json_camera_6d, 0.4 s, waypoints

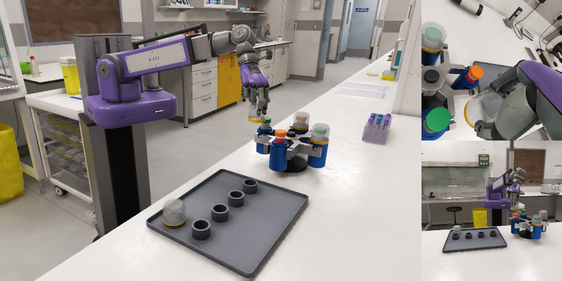R 146 -100 949, 0 93 37, 25 35 -90, 44, tips 15 16 122, 24 75 123, 6 76 123, -7 29 64, -16 31 56. Base. Camera 454, 0 -93 -37
{"arm": {"position": [0.146, -0.100, 0.949], "rotation": [0.968, -0.090, 0.235, 0.252, 0.354, -0.901], "gripper": 0.044, "thumb": [0.015, 0.016, 0.122], "index": [0.024, 0.075, 0.123], "middle": [0.006, 0.076, 0.123], "ring": [-0.007, 0.029, 0.064], "little": [-0.016, 0.031, 0.056]}, "base": [0.000, 0.000, 0.000]}

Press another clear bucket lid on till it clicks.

{"arm": {"position": [0.182, -0.120, 0.993], "rotation": [0.967, -0.094, 0.235, 0.254, 0.360, -0.898], "gripper": 0.030, "thumb": [0.018, 0.052, 0.109], "index": [0.022, 0.055, 0.119], "middle": [0.005, 0.057, 0.117], "ring": [-0.008, 0.029, 0.062], "little": [-0.016, 0.031, 0.057]}, "base": [0.000, 0.000, 0.000]}
